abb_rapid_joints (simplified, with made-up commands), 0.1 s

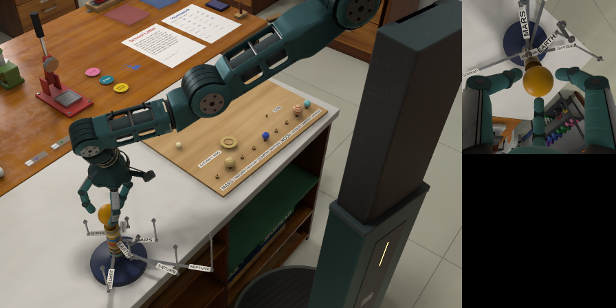R joints -70 54 30 -15 -104 -38, 276 507 212, -7 24 -97, -27 93 25, 59, tips 0 -38 152, 33 19 152, -33 19 153. Torso joints 835. Base. Camera -528 790 1167, 56 -46 -69, -62 -78 2
MoveAbsJ [-69.5,54.1,29.6,-15.4,-104.2,-37.8], v10, fine, tool0;
g_MoveTo 59.3;
Set_thumb [0.0,-37.9,152.4];
Set_index [32.6,18.8,152.1];
Set_middle [-33.1,19.1,152.7];
Set_torso [834.8];
Set_base [0.0,0.0,0.0];

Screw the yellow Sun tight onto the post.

MoveAbsJ [-70.6,50.6,36.6,-23.6,-99.5,-60.8], v400, fine, tool0;
g_MoveTo 58.8;
Set_thumb [0.0,-38.2,152.4];
Set_index [33.0,18.5,152.1];
Set_middle [-33.8,19.0,151.9];
